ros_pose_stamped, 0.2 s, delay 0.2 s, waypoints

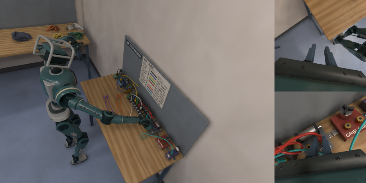R 648 -582 72, 68 -23 -70, -34 -94 -1, 14. L 310 417 283, 19 -22 -96, -73 -68 1, 27. Base. Camera -53 -1132 1344, 44 56 -70, 85 -51 13
right_pose: {position: {x: 0.6480, y: -0.5820, z: 0.0716}, orientation: {x: 0.908, y: -0.161, z: 0.383, w: 0.060}}
right_gripper: {position: 0.0138}
left_pose: {position: {x: 0.3102, y: 0.4166, z: 0.2831}, orientation: {x: 0.906, y: -0.396, z: 0.133, w: 0.062}}
left_gripper: {position: 0.0273}
base: {forward: 0.0000, left: 0.0000, turn_left: 0.000}

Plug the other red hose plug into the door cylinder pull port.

right_pose: {position: {x: 0.6490, y: -0.5825, z: 0.0548}, orientation: {x: 0.909, y: -0.161, z: 0.378, w: 0.067}}
right_gripper: {position: 0.0000}
left_pose: {position: {x: 0.3121, y: 0.4155, z: 0.2831}, orientation: {x: 0.907, y: -0.395, z: 0.132, w: 0.063}}
base: {forward: 0.0001, left: 0.0000, turn_left: 0.000}
